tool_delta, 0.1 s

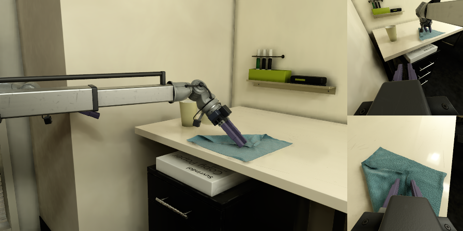R 231 310 967, 63 70 -33, -47 0 -88, 30. L -291 239 1085, 89 41 22, 23 0 -97, 13. Camera 1068, 0 22 98, 100 0 0

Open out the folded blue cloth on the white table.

R499500501500499500500 L500500500500500500500
